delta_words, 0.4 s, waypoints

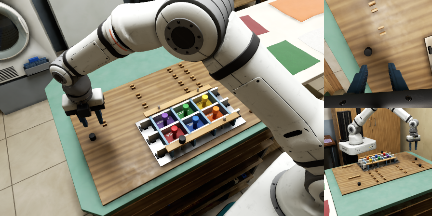R -252 604 457, 0 100 0, 98 0 21, 38. Base. Camera 719, -4 77 64, 100 5 0

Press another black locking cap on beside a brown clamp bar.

R left 27 down 45 away 5 ccw 1 B500500500
